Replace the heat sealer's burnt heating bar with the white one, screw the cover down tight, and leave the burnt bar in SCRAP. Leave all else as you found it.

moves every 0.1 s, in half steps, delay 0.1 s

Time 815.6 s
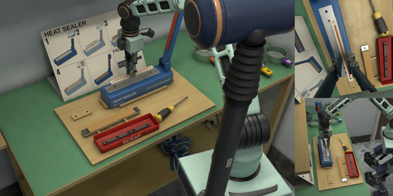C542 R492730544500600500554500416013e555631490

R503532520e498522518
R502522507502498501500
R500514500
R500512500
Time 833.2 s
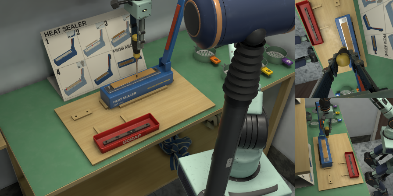C542 R497694542500600500439500580031e571634496

R431500478502390501500
R428500476500390500500
R423500477500394500500
R431500480500410500500
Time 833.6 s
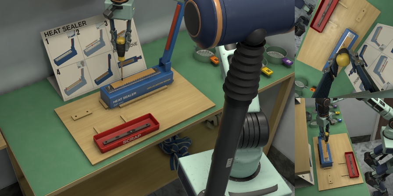C542 R484694538500600501402500519031e559641500

R447498483502432501500
R471500492502464501500
R491504497499488502500
R500504500499498502500
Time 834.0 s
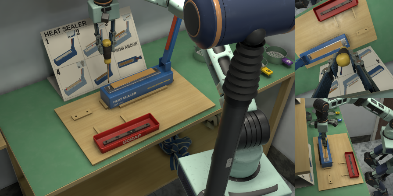C542 R470694534500600501409500459031e548645499

R502500501
hold
hold
R503510499498500499500e500510506
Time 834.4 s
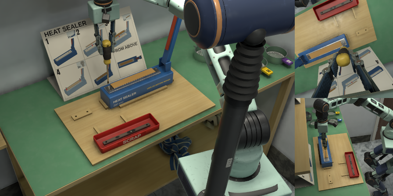C542 R470694534499600501409500458031e549645500

R505520498e507512511
R504524499
R503522499
R500514500
